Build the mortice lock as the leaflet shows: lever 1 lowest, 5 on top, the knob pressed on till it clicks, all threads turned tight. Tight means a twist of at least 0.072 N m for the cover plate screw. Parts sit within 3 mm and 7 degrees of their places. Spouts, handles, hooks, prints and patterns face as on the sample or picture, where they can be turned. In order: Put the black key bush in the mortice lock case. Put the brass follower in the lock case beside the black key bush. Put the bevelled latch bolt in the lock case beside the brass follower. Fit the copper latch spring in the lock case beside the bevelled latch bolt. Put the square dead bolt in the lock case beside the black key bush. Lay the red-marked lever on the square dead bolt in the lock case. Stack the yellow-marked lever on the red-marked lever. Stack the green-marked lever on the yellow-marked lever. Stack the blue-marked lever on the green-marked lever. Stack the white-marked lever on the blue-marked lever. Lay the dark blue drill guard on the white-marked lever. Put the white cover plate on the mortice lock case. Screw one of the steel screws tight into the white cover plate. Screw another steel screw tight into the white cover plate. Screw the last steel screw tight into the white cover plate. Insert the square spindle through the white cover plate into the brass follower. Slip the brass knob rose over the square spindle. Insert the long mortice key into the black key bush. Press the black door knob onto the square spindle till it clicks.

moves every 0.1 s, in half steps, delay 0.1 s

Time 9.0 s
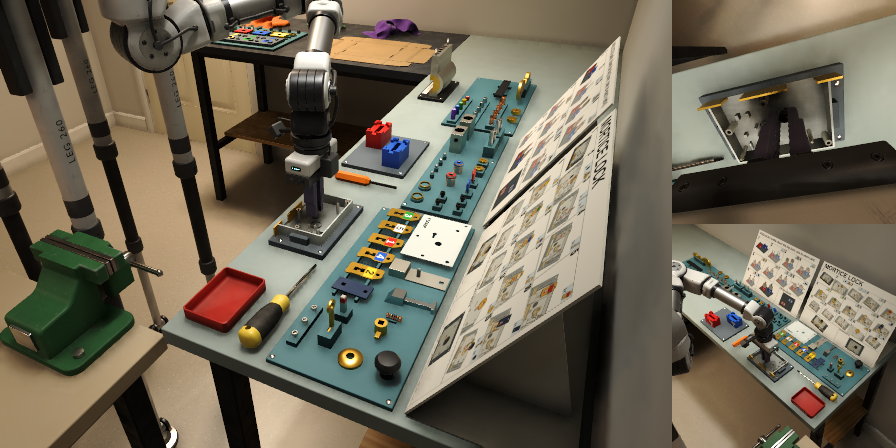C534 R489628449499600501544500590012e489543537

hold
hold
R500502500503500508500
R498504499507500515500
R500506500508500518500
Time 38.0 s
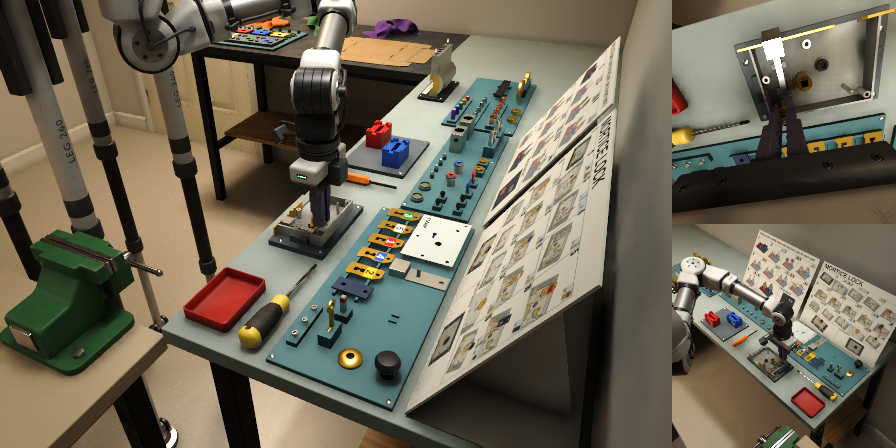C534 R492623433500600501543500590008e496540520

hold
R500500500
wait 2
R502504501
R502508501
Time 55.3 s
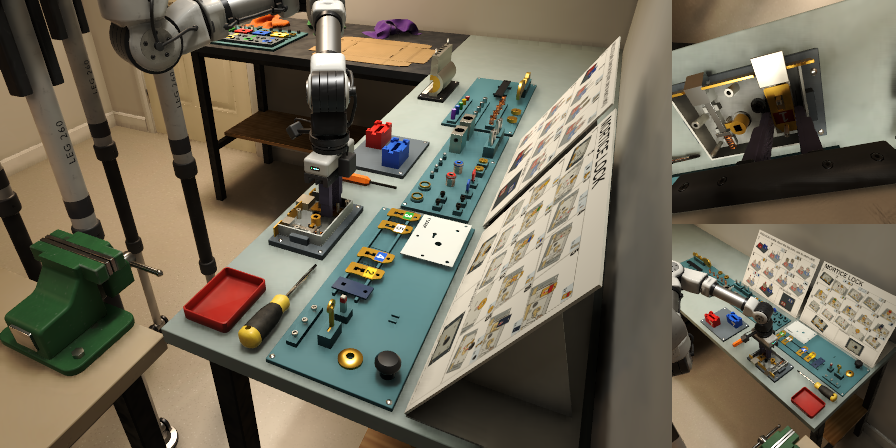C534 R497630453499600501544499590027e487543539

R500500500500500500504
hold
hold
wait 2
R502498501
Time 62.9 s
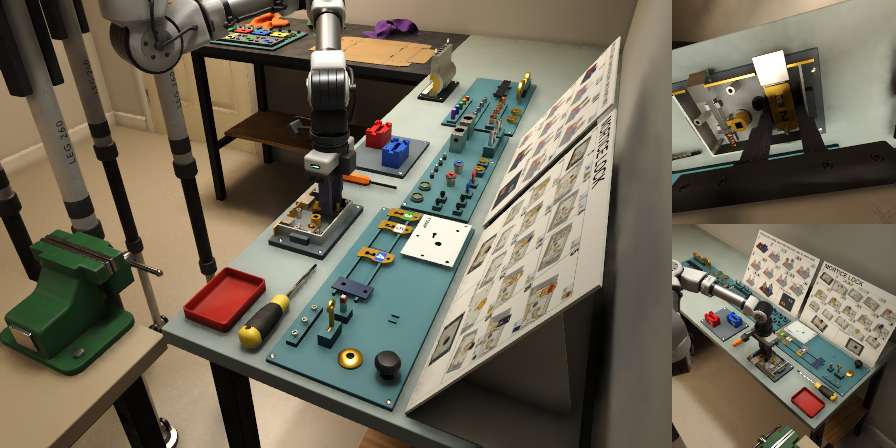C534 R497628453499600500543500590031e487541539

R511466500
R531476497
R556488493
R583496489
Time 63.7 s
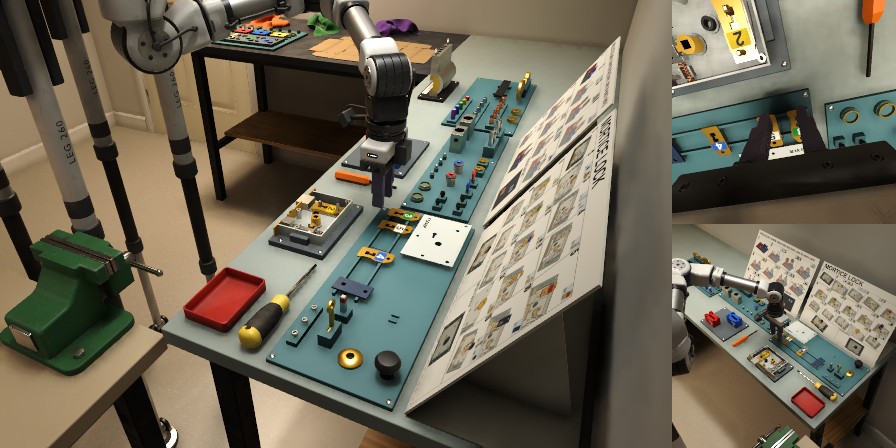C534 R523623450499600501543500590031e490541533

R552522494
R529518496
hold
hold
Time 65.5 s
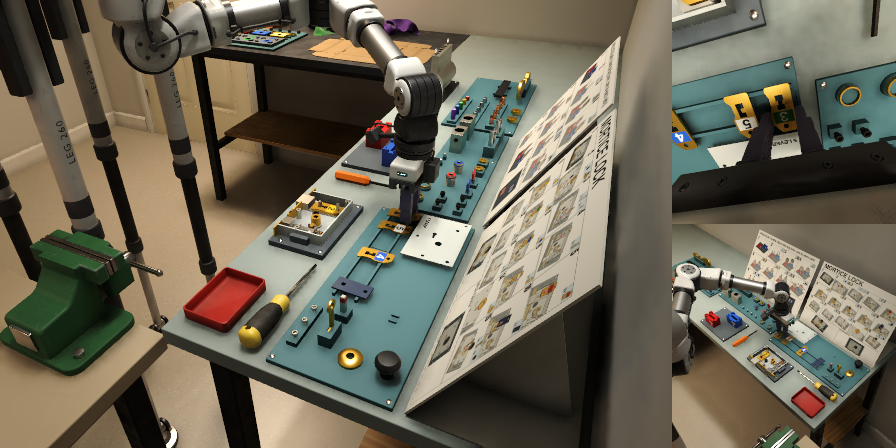C534 R533631448499600501543500590028e494548527

R494488500
R485476501
R462468505
R434468509
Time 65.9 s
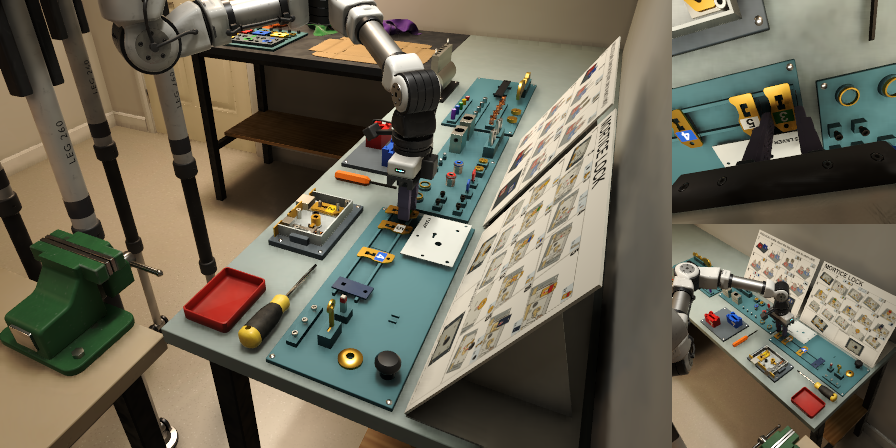C534 R531628448499600501543500590027e494546528

R406474511
R388480513
R390488514
R406496511
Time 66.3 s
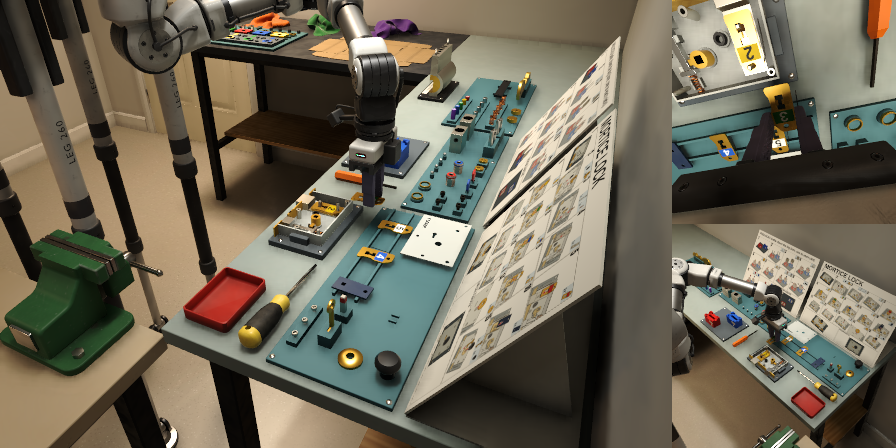C534 R513622451500600501543499590027e488540535

R433506507
R457514505
R480512503
hold
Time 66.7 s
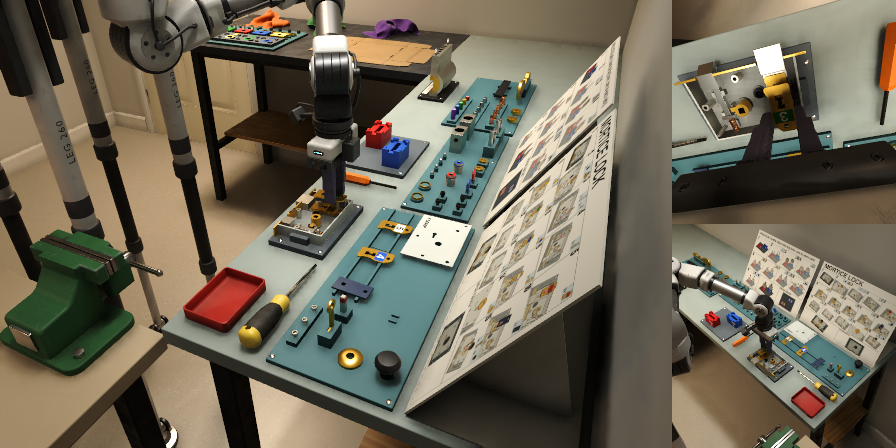C534 R498623453499600501543500590027e485538539

hold
hold
R501504498
R501510498
R500514500
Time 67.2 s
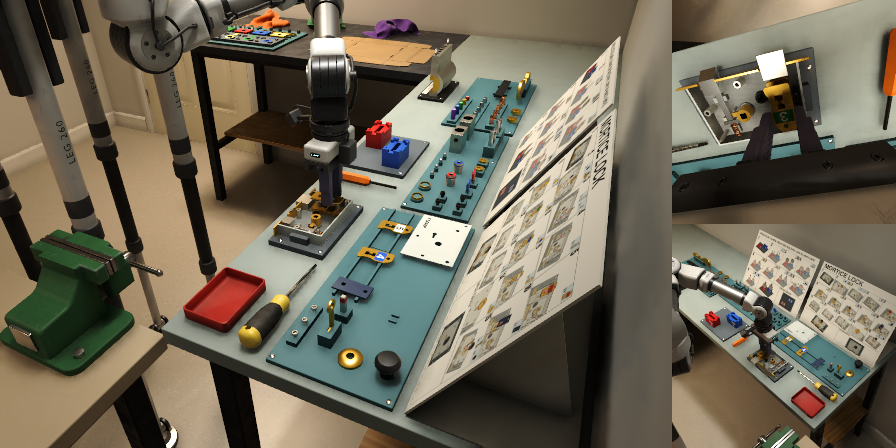C534 R497624453499600501543500590027e486538539

R500514500
R500518500
R500520500
R500514500
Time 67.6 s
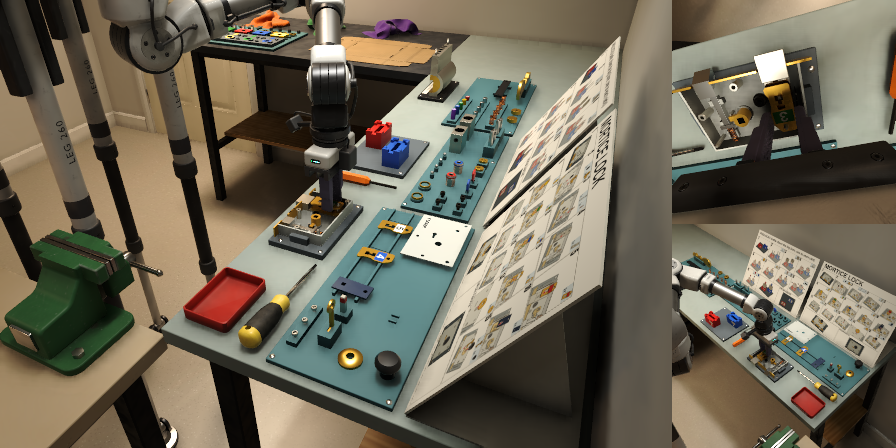C534 R497627453499600501543500590027e486540539

hold
hold
R500500500500500500510
R500500500500500500504
hold
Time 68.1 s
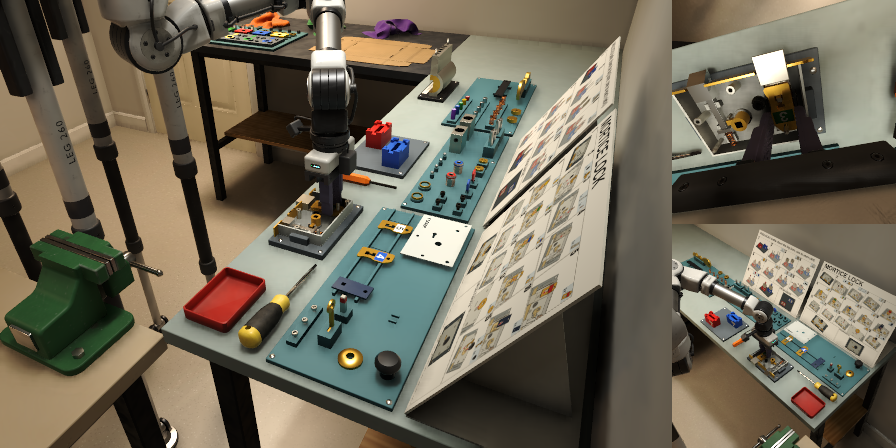C534 R497629453499600501543500590027e487541539

hold
R501492503
R500478500
R503468497
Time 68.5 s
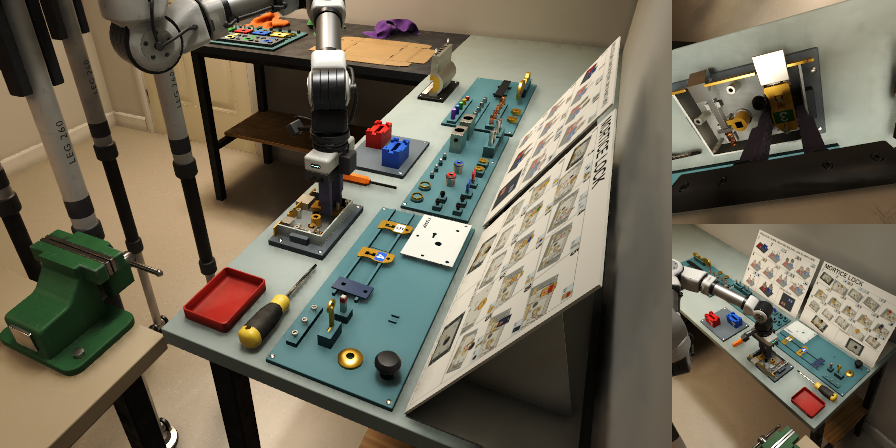C534 R497628453499600501543500590031e486541539

R505470493
R512478479
R523486462
R535494443
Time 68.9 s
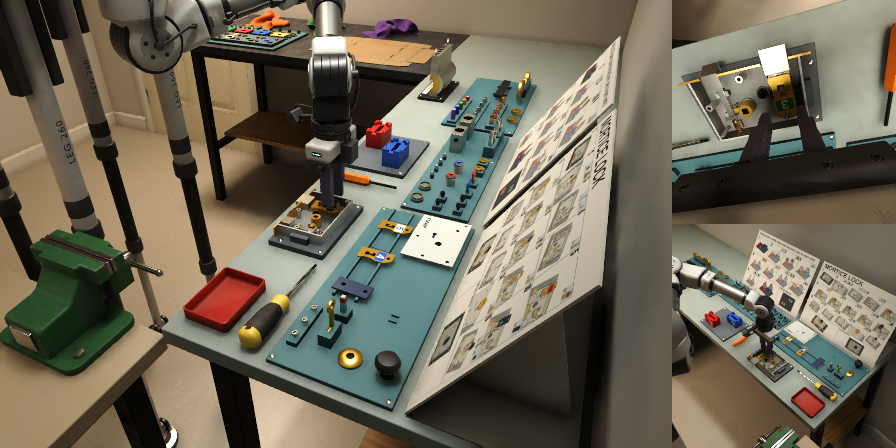C534 R498622451499600501543500590031e487538537

R546500425
R552506413
R554508407
R552510413
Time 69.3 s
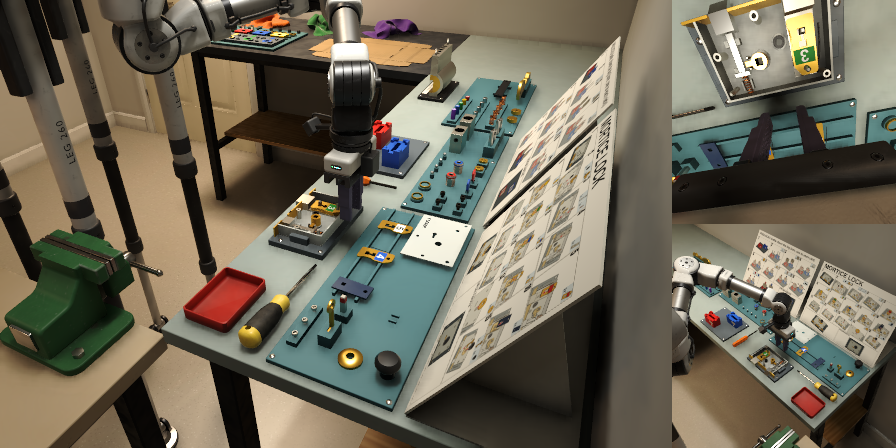C534 R507622436499600501543500590031e495540523

R546514425
R534518444
R522520465
R513516482
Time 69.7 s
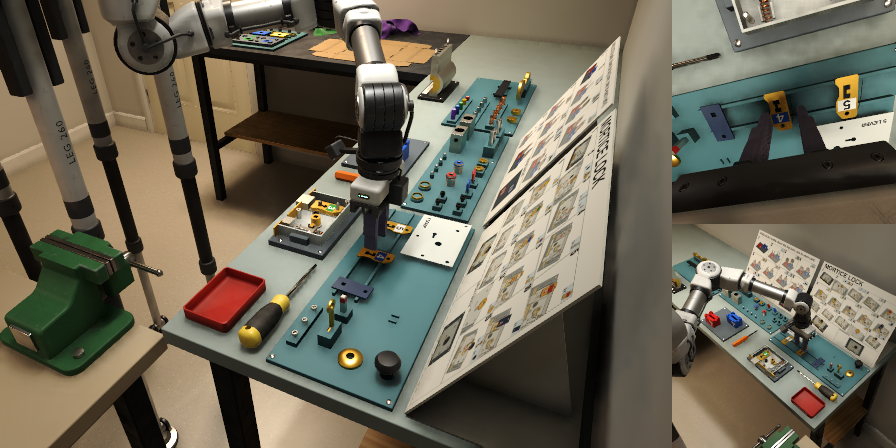C534 R516625420499600502543499590031e501545506

hold
hold
hold
R500508500500500500504
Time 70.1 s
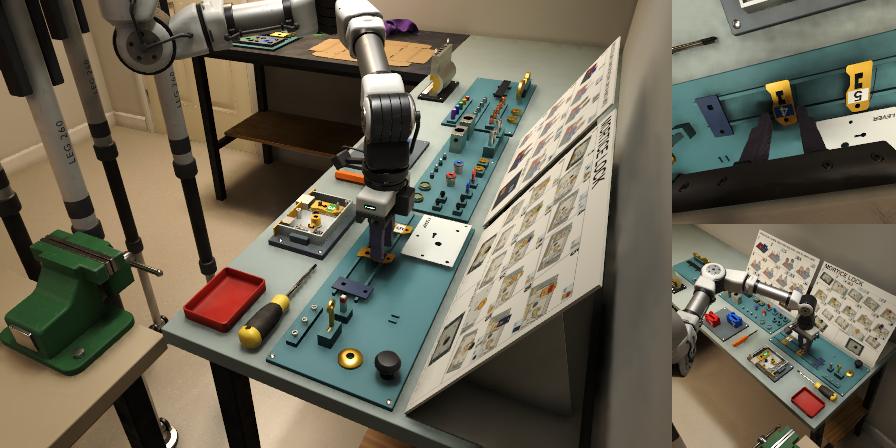C534 R518627417499600501543499590031e501546504

R500516500
R499518502
R499514502
R500508500
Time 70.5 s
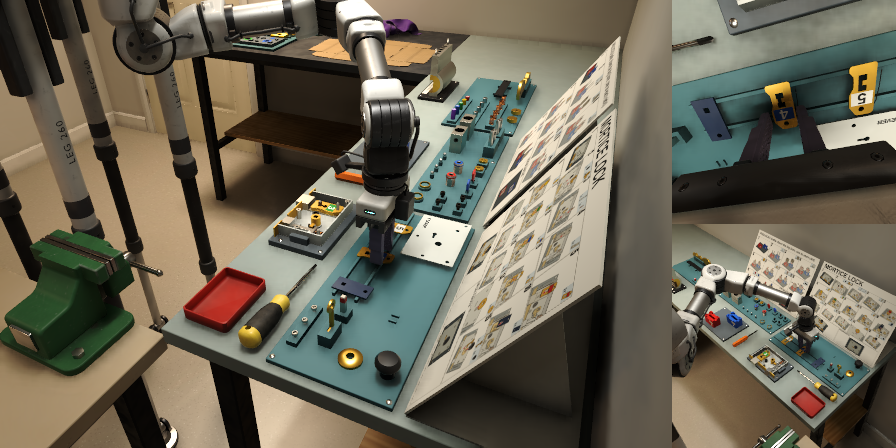C534 R518630417499600501543499590031e501547503

hold
hold
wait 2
R500500500500502500465
hold
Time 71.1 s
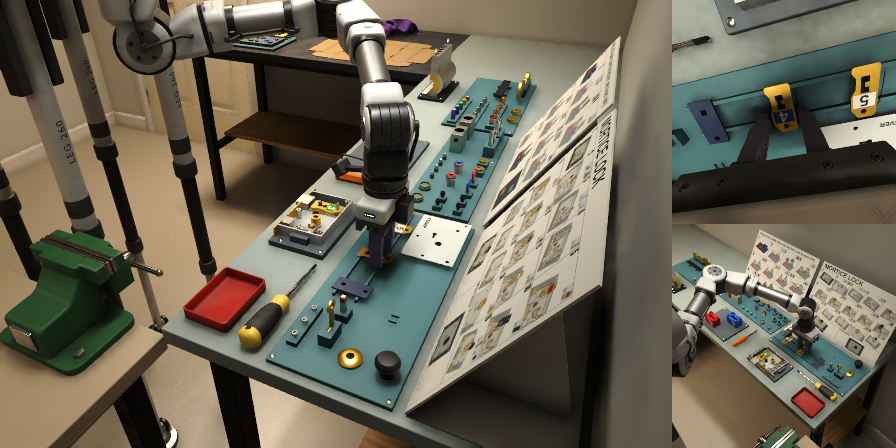C534 R518631417499600501543499590035e501548503

hold
hold
hold
hold
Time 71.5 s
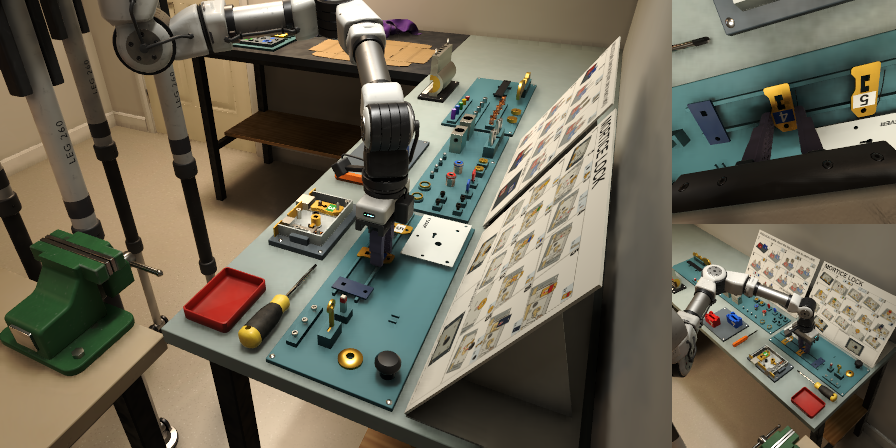C534 R518631417499600501544499590028e501548503

R497496503
R495486509
R488478519
R478476536
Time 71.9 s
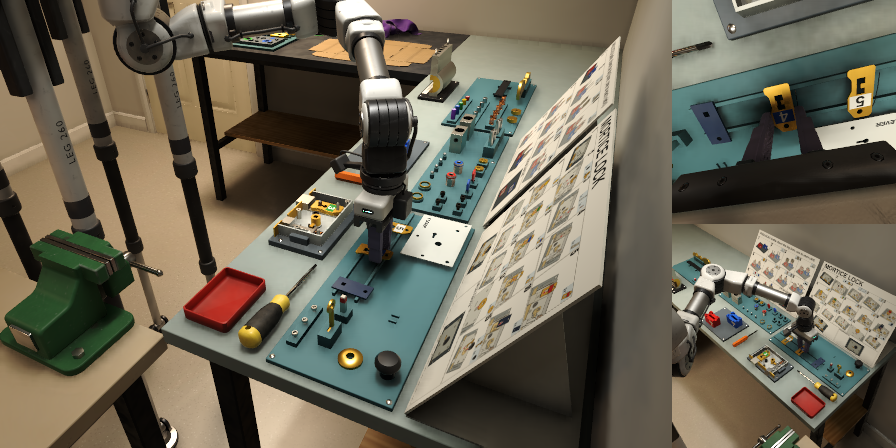C534 R517629419499600501544499590027e501547504

R465478557
R454480577
R448482587500500500500e467482588
R444482592
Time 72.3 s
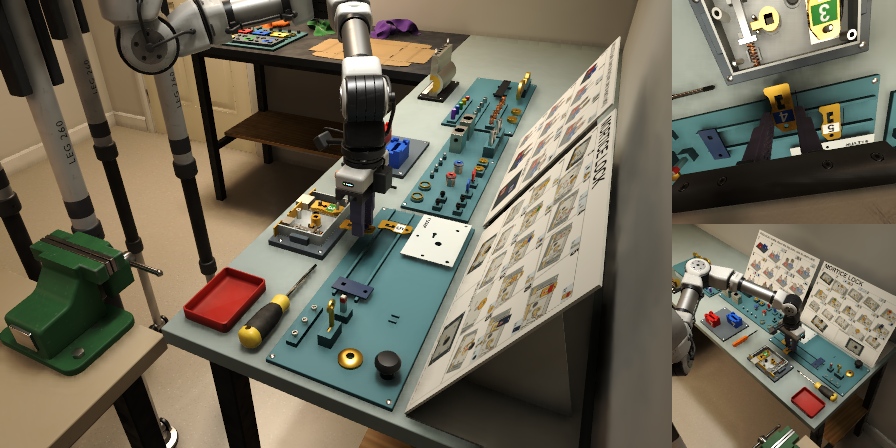C534 R509624432500600501544499590027e497542517

R448488587
R454494575
R466502556
R478510536
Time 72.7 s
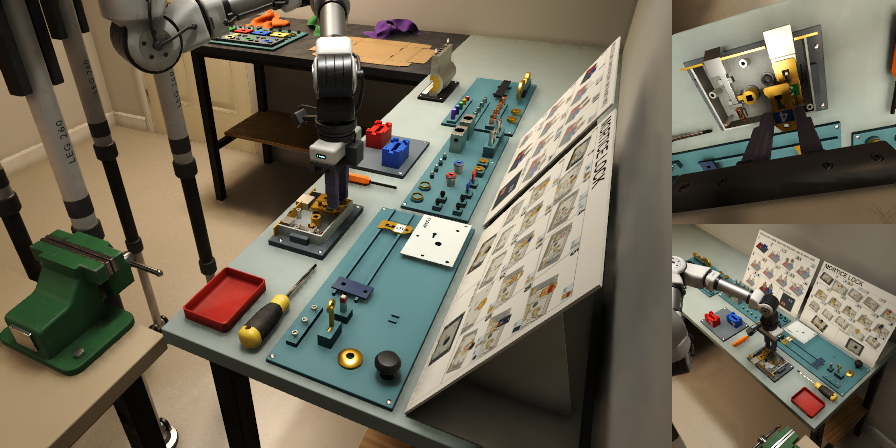C534 R499622449500600500544500590027e488538535

R488512519
hold
R499502502
hold
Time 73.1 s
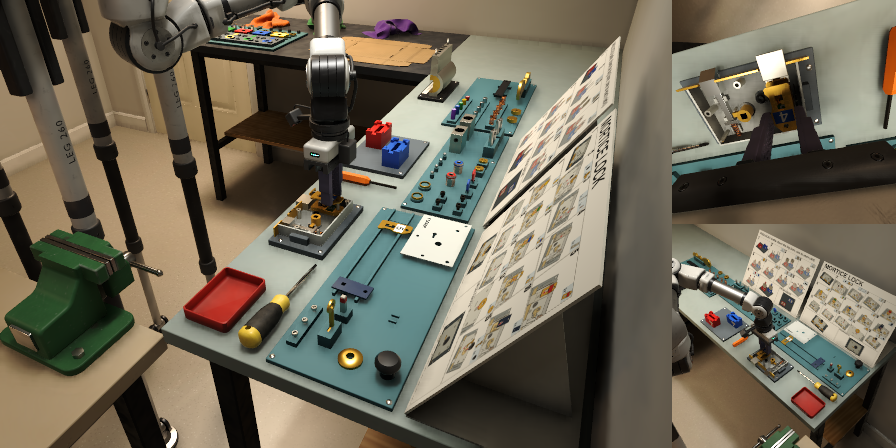C534 R497623453499600501544500590027e485539540

hold
R500504500
R500510500
R500512500
R500512500
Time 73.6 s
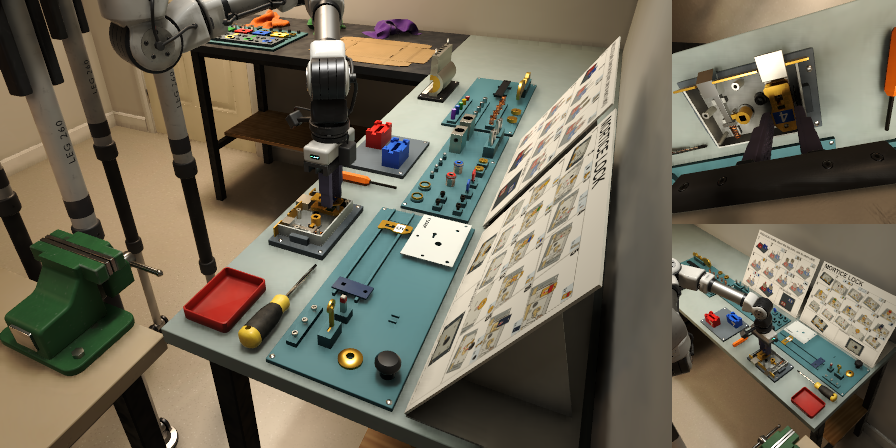C534 R497625453499600501544500590027e486539540

R500516500
R500516500
R500510500
R500504500
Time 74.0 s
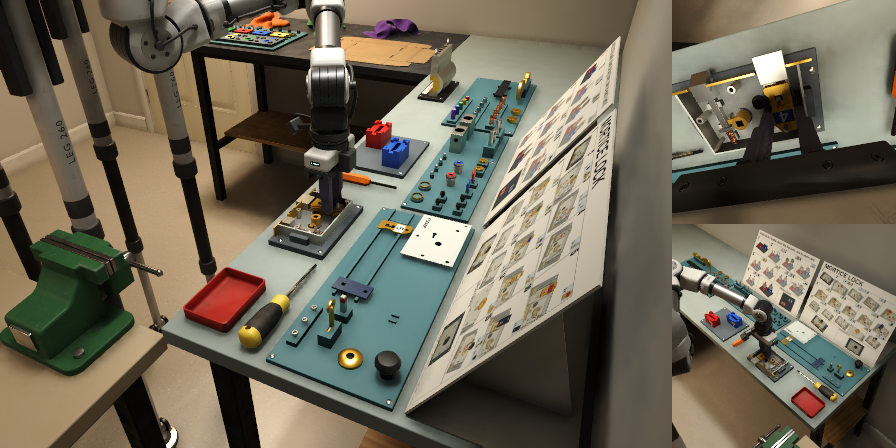C534 R497628453499600501544500590027e486541539

hold
hold
R500500500500500500510
R500500500500500500504
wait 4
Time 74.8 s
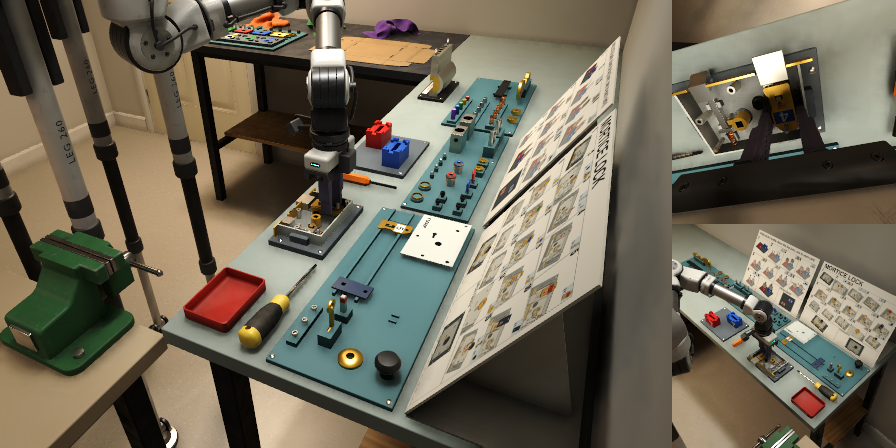C534 R497628453499600501544500590031e486541539

R500492500
R500476500
R505468498
R513472494
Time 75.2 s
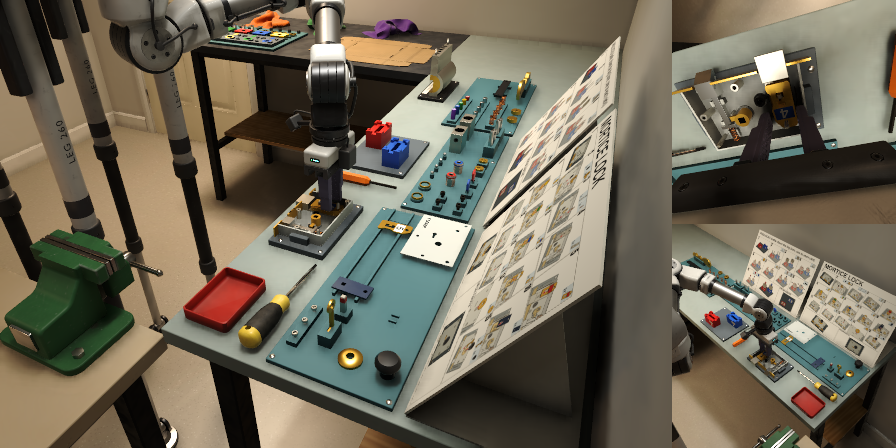C534 R497625453499600501544500590031e486540539

R531482486
R552490475
R573498466
R589506457
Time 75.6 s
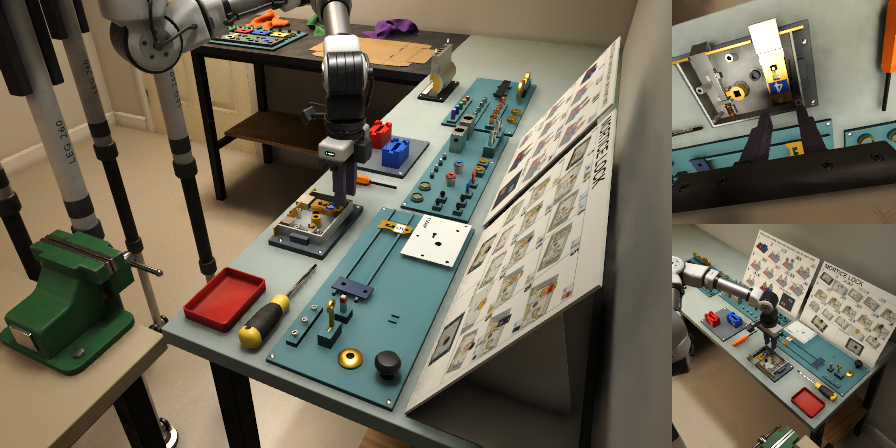C534 R505621449499600501544500590031e488538536

R592512456
R583514461
R565518469
R544522480
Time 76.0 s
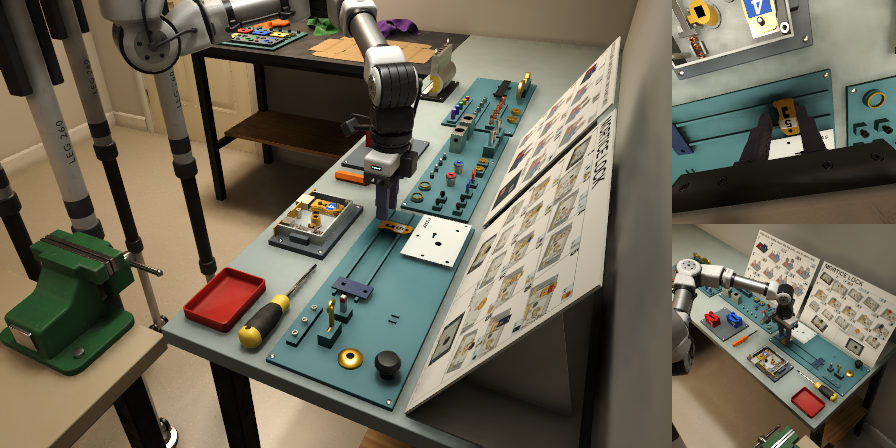C534 R523624440499600501544500590031e495543525

R523518490
R508508497
R503502499
hold
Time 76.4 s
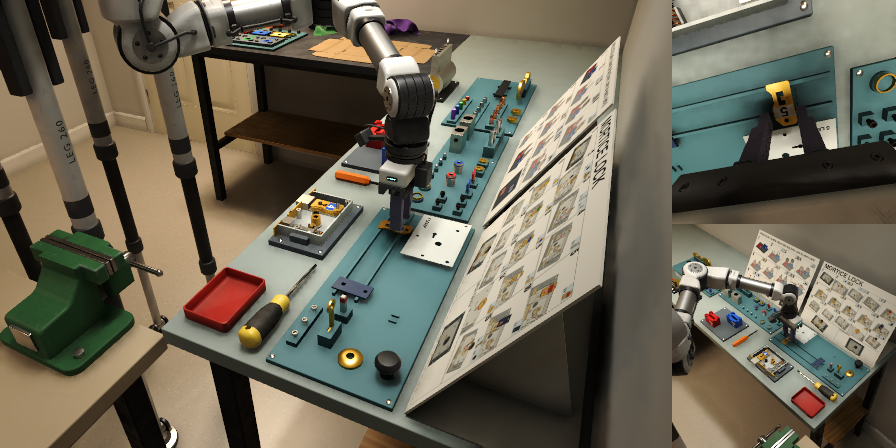C534 R528627438499600501544500590031e497546520

hold
R500508500500498500504
R500516500
R500518500
R500514500
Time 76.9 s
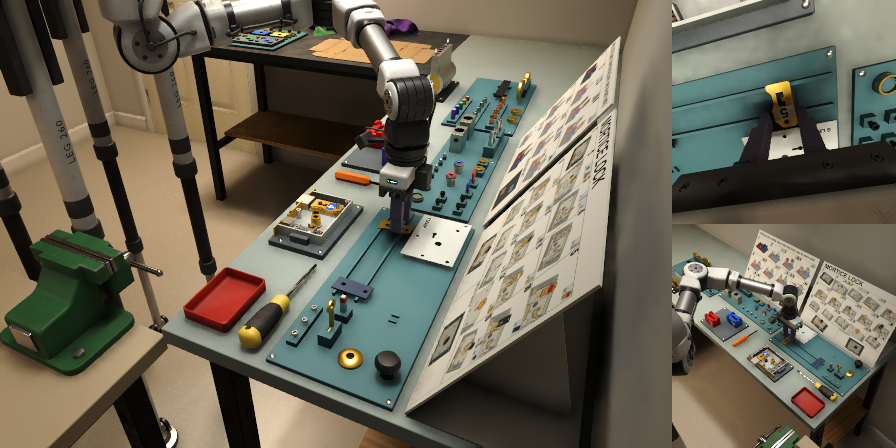C534 R528629438499600501543500590031e497547520

R500508500
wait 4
R500500500500500500465
hold
hold
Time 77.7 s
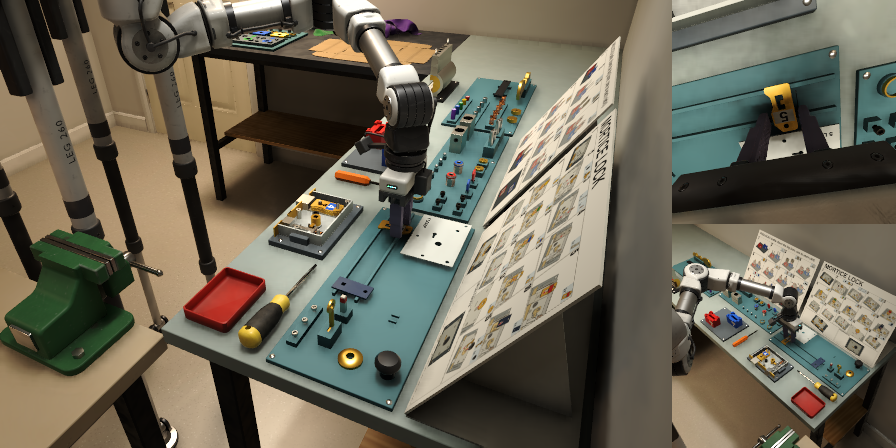C534 R528631438499600501543499590035e497548520

hold
hold
hold
R497494503
R490484505
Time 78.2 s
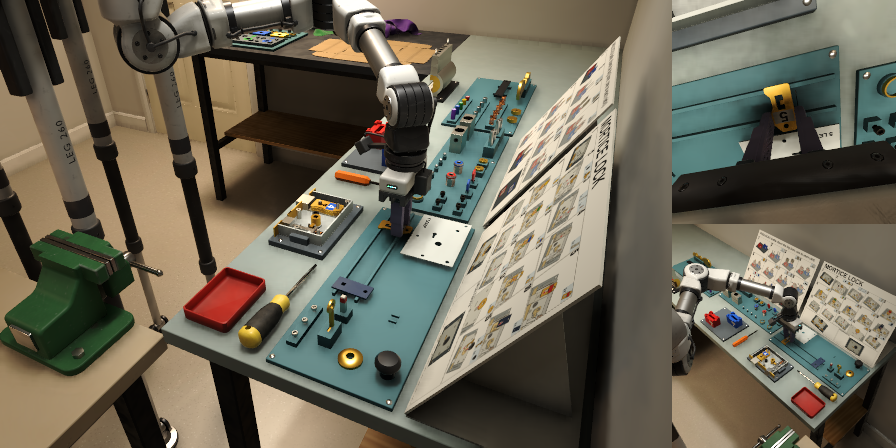C534 R528631438499600501543499590027e497548520

R474476512
R453474523
R431474534
R411476543
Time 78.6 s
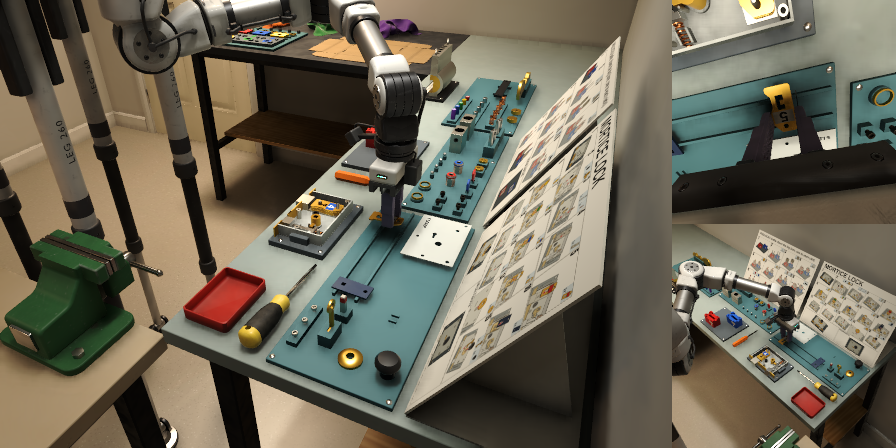C534 R522626441499600501543500590027e495544524

R404480545
R412488541
R430498533
R454508521
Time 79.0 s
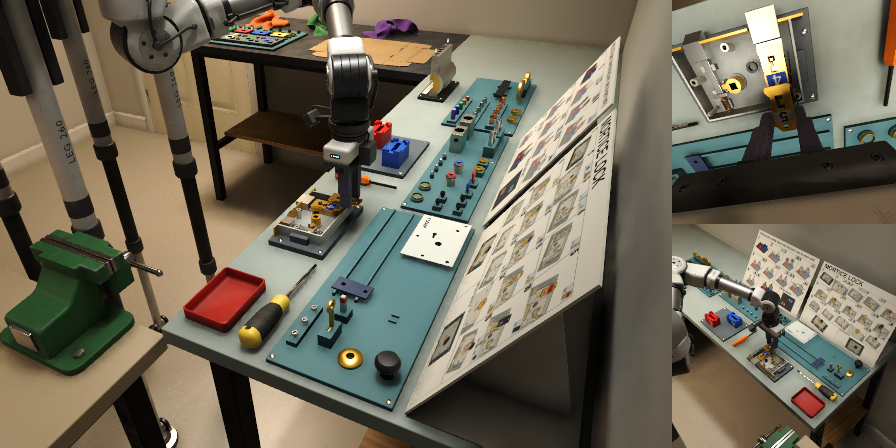C534 R503622450500600501543500590027e488538536

R474510512
hold
R499502502
hold
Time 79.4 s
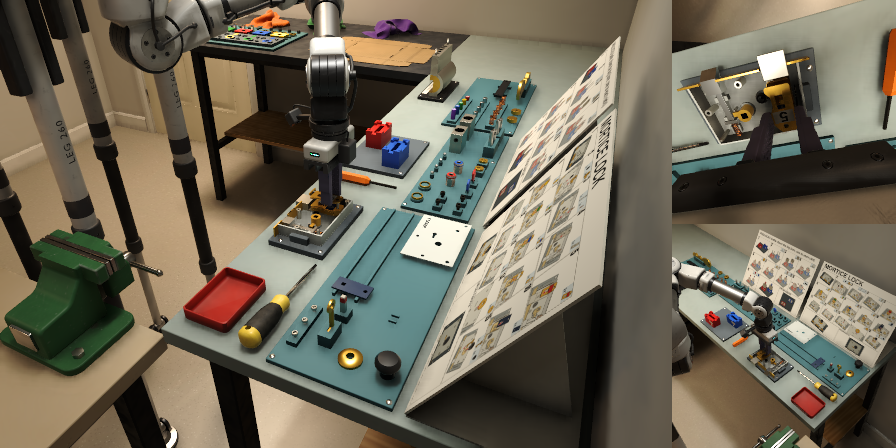C534 R497623453499600501543500590027e485538539

hold
R500506500
R500510500
R500510500
R501510498
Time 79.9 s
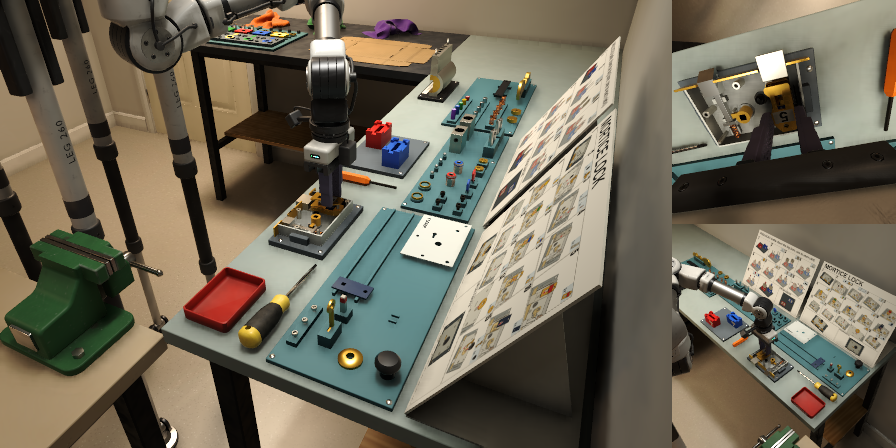C534 R497624453499600501543500590027e486539539

R500514500
R500516500
hold
hold
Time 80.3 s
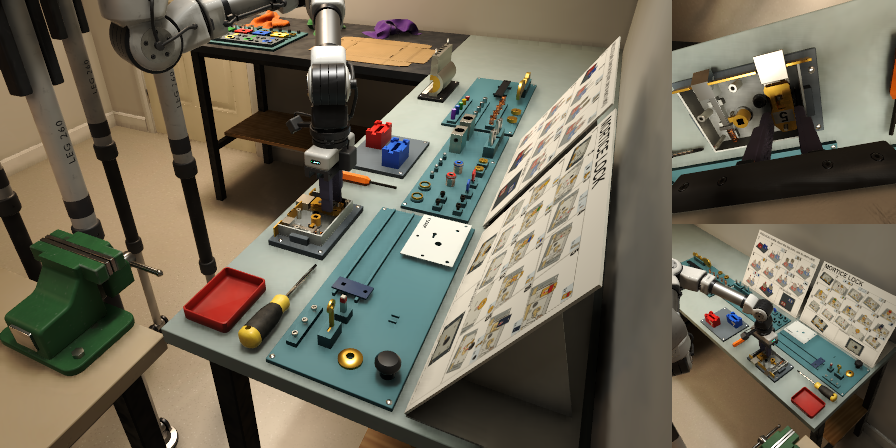C534 R497627453499600501543500590027e486540539

hold
hold
R500500500500500500510
R500500500500500500504
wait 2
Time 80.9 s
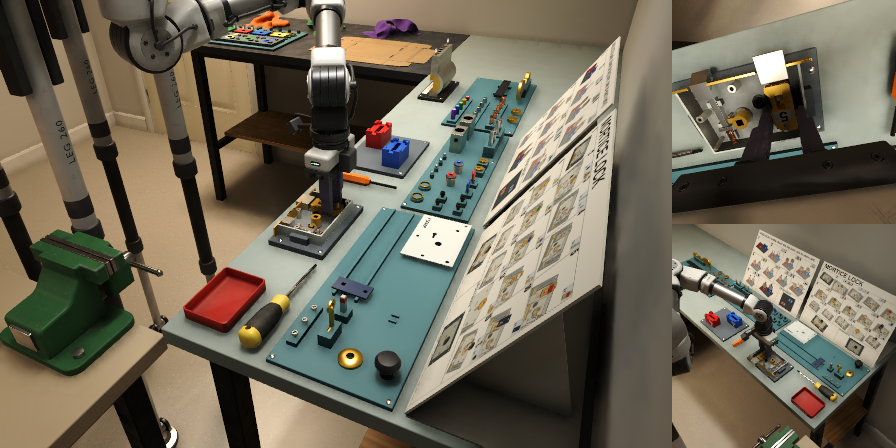C534 R497627453499600500543500590035e486540539

R502492505
R502478505
R501470492
R505470474
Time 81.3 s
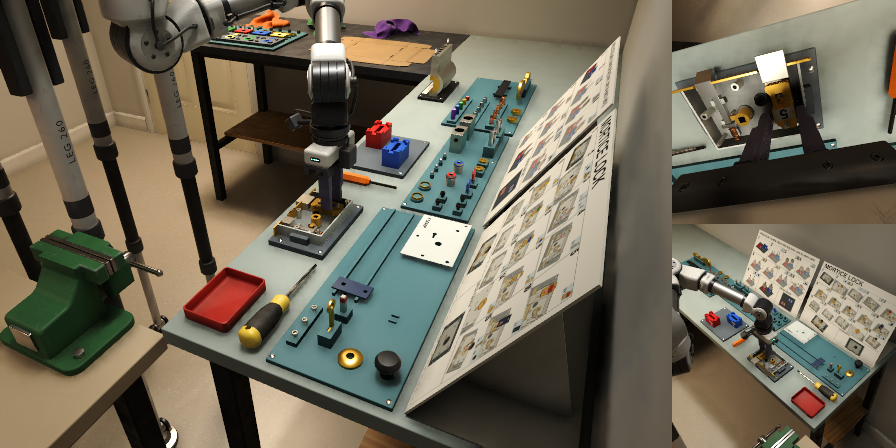C534 R497625453499600500543500590031e486539539

R511482449
R518492424500502500500
R521498399
R526504381500504500500
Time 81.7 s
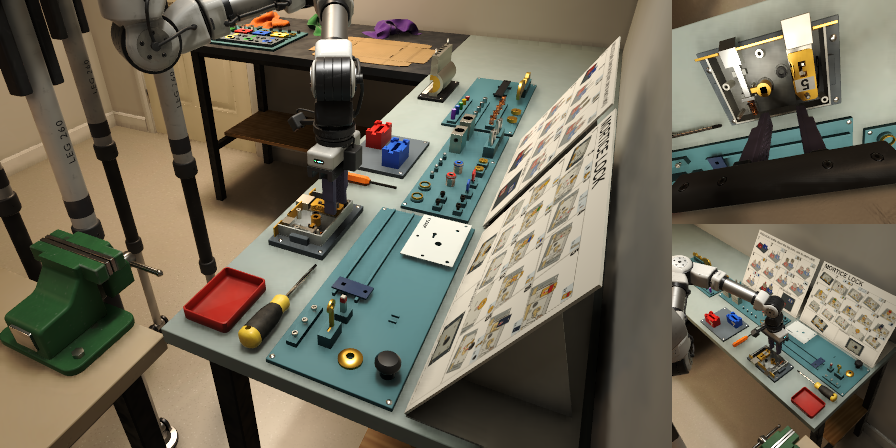C534 R500621440499600501544500590031e491538530

R527508373
R527508373501504498500
R524508381499504497500
R522510393498504499500
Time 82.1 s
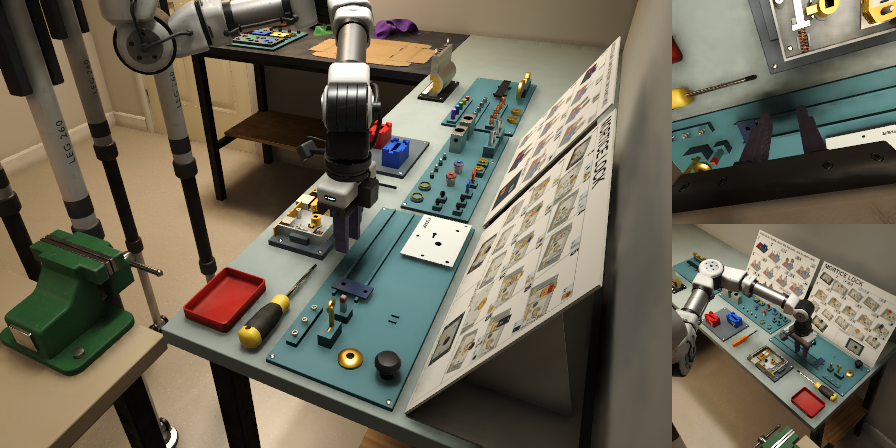C534 R505623413499600502546499589031e500542504

R518516419
R512522447
R509518471
R504508489
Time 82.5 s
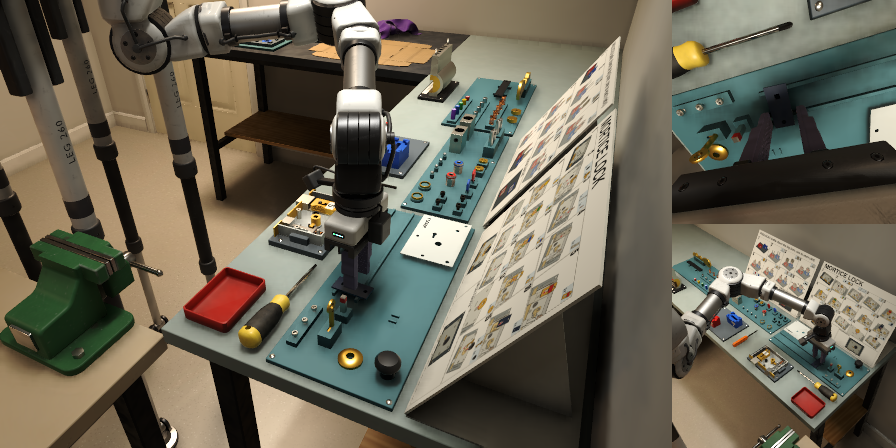C534 R507627398499600502547499588031e502547487

hold
hold
hold
R499508502500500500504
R499516502
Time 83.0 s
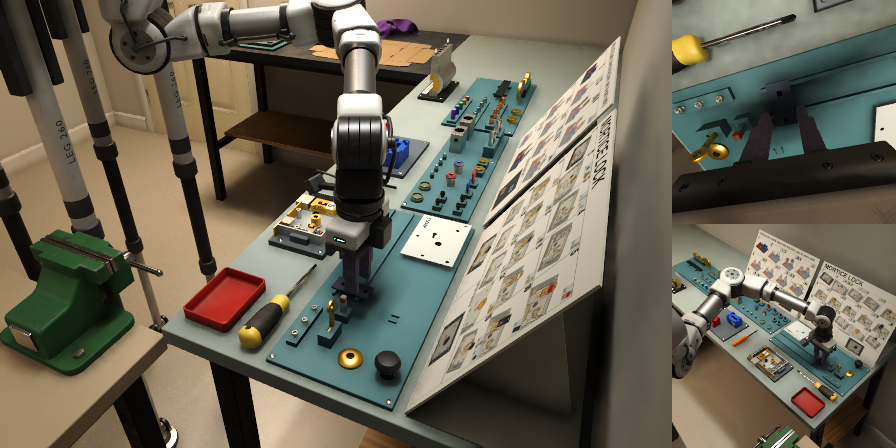C534 R508627397500600501547499588031e502547485

R500518500
R500514500
R500508500
hold
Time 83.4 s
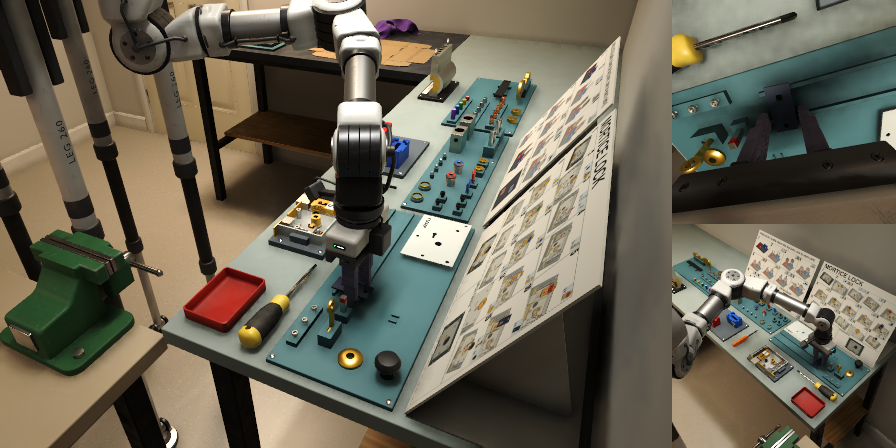C534 R508630397499600501547499588035e503549485

hold
hold
hold
R500500500500500500465
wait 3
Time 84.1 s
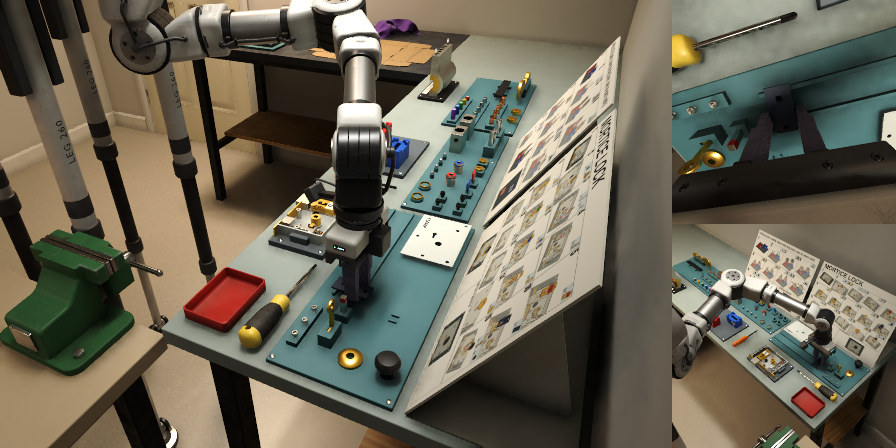C534 R508631397500600501547499588028e503549485

hold
hold
R501494503
R500484506
R496474522
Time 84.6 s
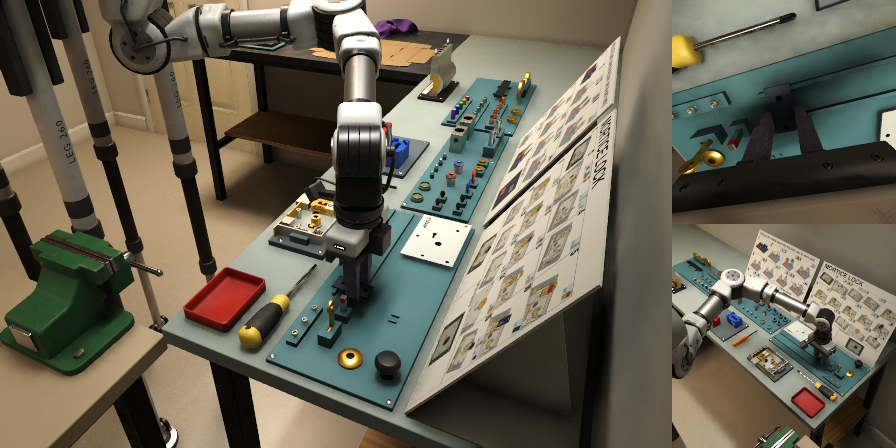C534 R508630398500600501547499588027e503549485

R490472543
R485474567
R480480591500498500500
R477486607500496500500
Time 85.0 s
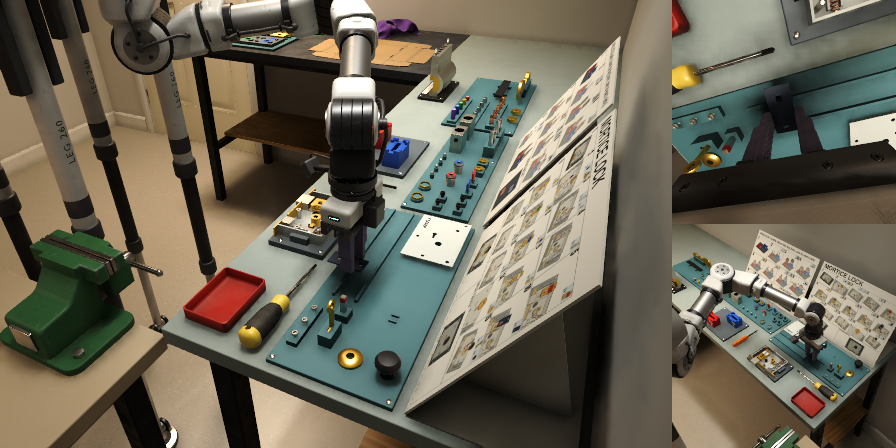C534 R506624409500600501547499588027e502545495

R476490615500496500500
R474490619501496503500
R475492617501496503500
R478494607
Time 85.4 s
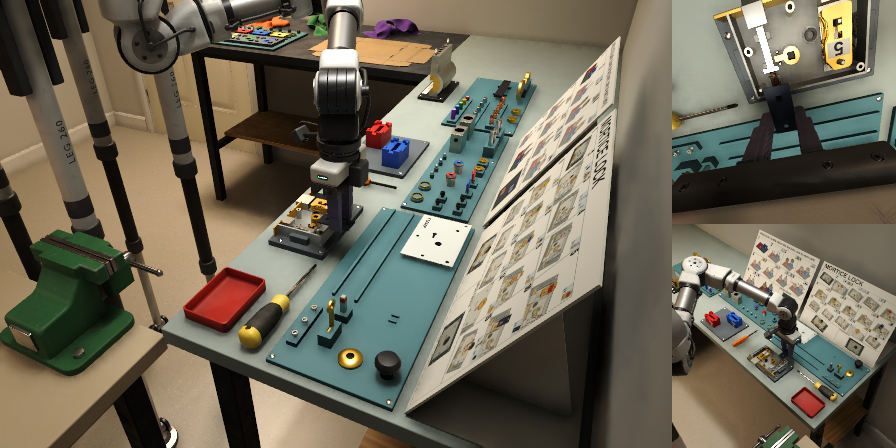C534 R501622433500600500545500590027e496540518

R480500591502498501500
R484506569
R491514546
R496514526500500500500
